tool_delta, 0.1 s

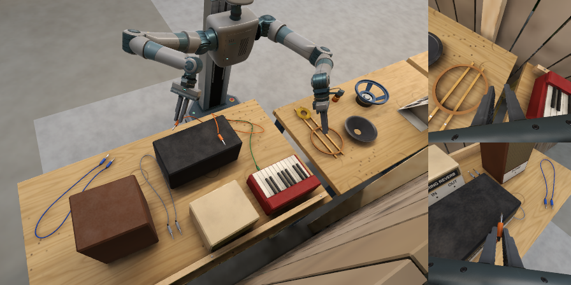R -99 940 724, -24 82 -52, -91 0 42, 13. L 647 986 734, 34 79 -52, -47 -34 -82, 22. Base. Camera 1168, 6 84 54, 100 -8 0

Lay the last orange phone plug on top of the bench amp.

R505437500514501481487 L500500500500500500500 B500500500
